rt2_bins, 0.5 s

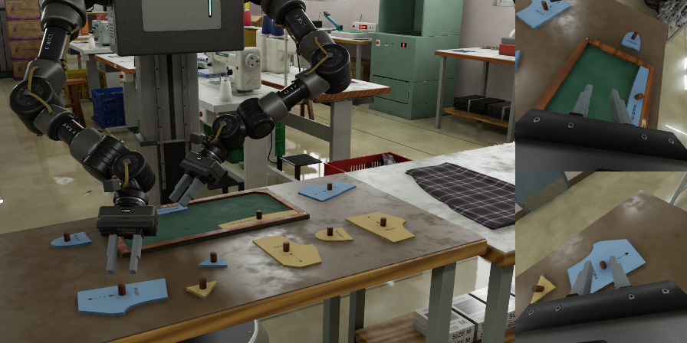R 687 -273 56, 70 -27 -66, -36 -93 0, 32. L 402 -94 72, 24 -70 -67, -94 -33 1, 32. Camera 1723 -382 563, -89 33 -30, 35 94 -1

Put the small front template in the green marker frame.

0 128 128 128 128 128 128 182 158 150 128 128 128 199 181
